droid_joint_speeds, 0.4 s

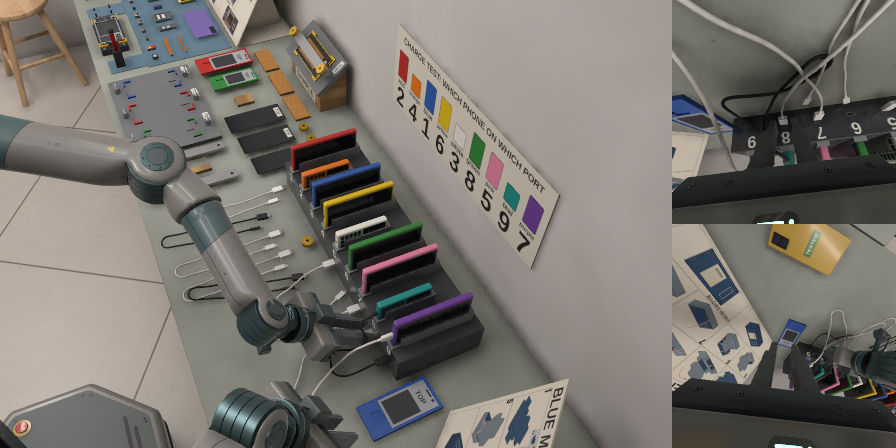R joints 97 81 -99 118 -103 58 -155, 593 -452 210, 51 14 -85, -26 96 0, 25. L joints 76 -17 -110 60 -148 70 -80, 746 -218 42, 77 1 -64, -1 100 0, 25. Torso joints 742. Base. Camera 435 -801 1122, 26 60 -75, 92 -40 0

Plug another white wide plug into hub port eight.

[0.00, 0.00, 0.00, 0.00, 0.00, 0.00, 0.00, 0.81, 0.14, 0.27, 0.09, 0.69, 0.01, 0.32, 0.12, 0.84, -0.001, 0.000, 0.000, 0.000]
